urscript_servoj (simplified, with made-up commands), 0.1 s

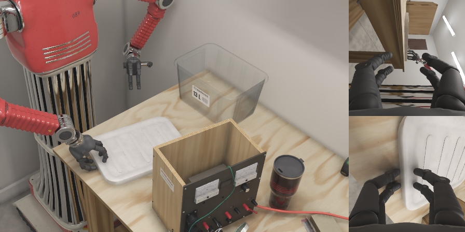R joints 84 43 -123 107 76 -29 -9, 432 -116 925, 11 45 -89, 20 86 46, 27, tips 18 -21 147, 18 22 146, -18 22 146, -18 -22 146. L joints -3 69 -100 95 -123 -86 -29, 126 309 917, 82 -57 0, 0 0 100, 63, tips 18 40 146, 18 -39 147, -18 -40 147, -18 40 147. Torso joints 604. Camera 1563 -811 2309, -54 52 -66, 67 75 4
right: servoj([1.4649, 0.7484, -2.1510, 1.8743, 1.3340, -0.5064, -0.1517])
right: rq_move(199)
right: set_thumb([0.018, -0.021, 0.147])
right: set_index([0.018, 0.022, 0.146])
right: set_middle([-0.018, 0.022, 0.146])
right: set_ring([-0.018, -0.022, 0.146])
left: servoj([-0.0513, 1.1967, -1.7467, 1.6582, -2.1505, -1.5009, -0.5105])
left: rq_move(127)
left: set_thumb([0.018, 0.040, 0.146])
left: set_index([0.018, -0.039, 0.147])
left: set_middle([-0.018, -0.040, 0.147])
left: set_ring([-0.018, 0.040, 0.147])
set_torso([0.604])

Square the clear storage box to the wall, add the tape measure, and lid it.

right: servoj([1.4615, 0.7471, -2.1505, 1.8720, 1.3308, -0.5042, -0.1508])
right: rq_move(238)
right: set_thumb([0.018, -0.012, 0.145])
right: set_index([0.018, 0.010, 0.144])
right: set_middle([-0.018, 0.010, 0.144])
right: set_ring([-0.018, -0.010, 0.144])
left: rq_move(126)
left: set_thumb([0.018, 0.040, 0.147])
left: set_index([0.018, -0.040, 0.147])
